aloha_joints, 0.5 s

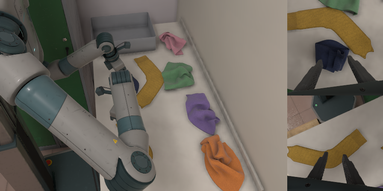R joints 51 48 -85 133 54 -90 124, 377 -209 139, 0 0 -100, 64 77 0, 44. L joints -3 -8 -15 121 -16 -105 19, 452 129 78, 26 6 -96, 21 -98 0, 77. Torso joints 936. Base. Camera 258 -855 1029, 20 65 -73, 95 -30 -1
[-0.054, -0.141, -0.259, 2.118, -0.282, -1.836, 0.339, 0.60, 0.882, 0.844, -1.478, 2.330, 0.943, -1.573, 2.162, 0.34, 0.936, 0.000, 0.000, 0.000]

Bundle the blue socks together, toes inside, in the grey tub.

[0.014, -0.159, -0.251, 2.064, -0.342, -1.944, 0.698, 0.79, 0.882, 0.844, -1.478, 2.330, 0.942, -1.573, 2.162, 0.34, 0.937, 0.000, 0.000, 0.000]
